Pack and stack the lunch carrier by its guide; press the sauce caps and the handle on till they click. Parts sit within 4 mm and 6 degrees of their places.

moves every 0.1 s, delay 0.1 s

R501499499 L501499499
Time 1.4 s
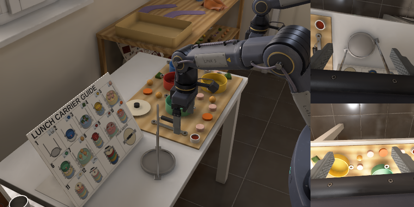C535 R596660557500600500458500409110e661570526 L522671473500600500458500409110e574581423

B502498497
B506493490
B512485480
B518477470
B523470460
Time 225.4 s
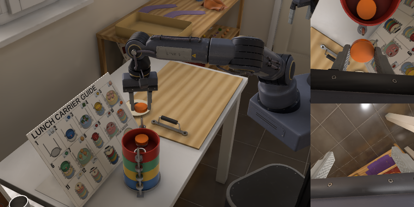C535 R676660662500600500413500451110e711570599 L486667485500600500400500490045e563606468

L500500447
L500502453
L500502462
L500501477
L501500491
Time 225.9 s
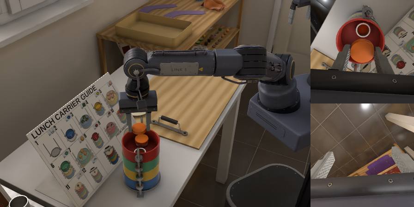C535 R676659662500600500413500451110e711571599 L486667458500600500400500490045e564611464

L501500498
hold
hold
L502511500501500500500
L502524500
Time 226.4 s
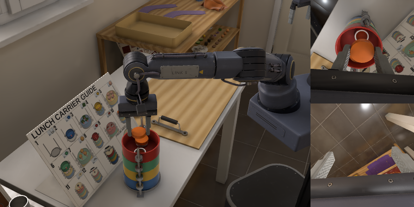C535 R676660662500600500413500451110e711571599 L486668456500600500400500490045e564612464

L501532499
L501533500
L501527500
L501520500
L501513500
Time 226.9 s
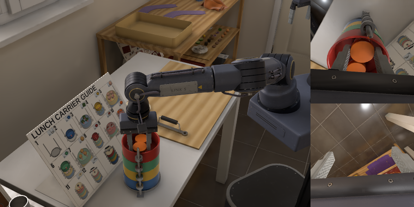C535 R676659662500600500413500451110e711571599 L486684456500600501401500490045e564618460

L501509500
L501508500
L501507501
L501503500
L501501500501500500500
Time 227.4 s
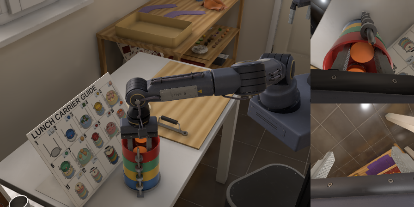C535 R677660662500600500413500451110e711570599 L486688456499600500401499490045e564620460

hold
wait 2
L501500500500500500514
L501500500500500500507
hold
hold
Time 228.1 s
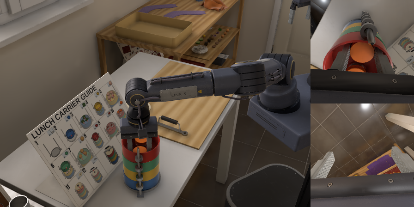C535 R676660662500600500413500451110e711571599 L486688456500600501401500490053e564620460

L501495501
L501484501
L501473501
L501465502500501500500
L502467509500503500500
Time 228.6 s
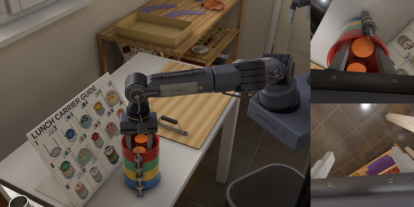C535 R676659662500600500413500451110e711571599 L486682456499600501400500490052e564617461

L502478520500505500500
L503492528499506499500
L503505532499507500500
L502515526500506500500
L502519515
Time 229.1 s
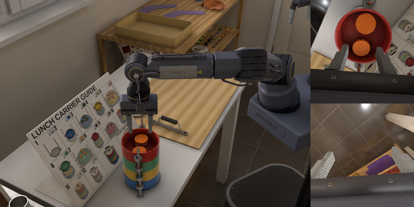C535 R676660662500600500413500451110e711571599 L487674467500600500400500499052e565611464

L501516505500501500500
L501507501
hold
hold
hold
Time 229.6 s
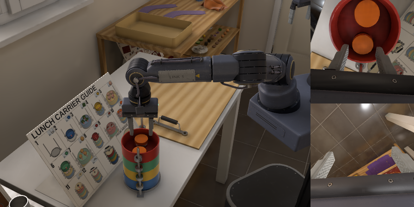C535 R676660662500600500413500451110e711571599 L487680471500600500400500502052e564613463

L500508499
L500516499
L501517500
L501512500
L501506500
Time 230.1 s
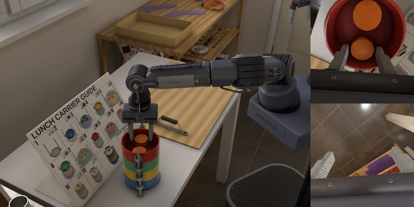C535 R676659662500600500413500451110e711571599 L487686471500600500400500502052e564616462

L501501500
hold
hold
L501499500500500500485
hold
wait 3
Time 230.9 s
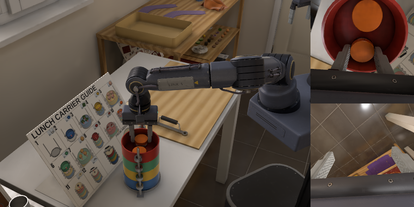C535 R676660662500600500413500451110e711571599 L487687471500600500400500502045e563617462

hold
L501500500
L501502500500500500490
L501504500
L501506500
L501507500
hold
L501506500
L501503500
L501501500
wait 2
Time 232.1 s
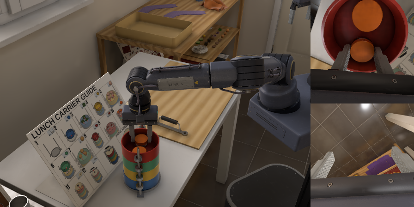C535 R677660662500600500413500451110e711571599 L487688471500600500400500502045e563617462

L501498500
L501496500
L501496500
hold
hold
hold
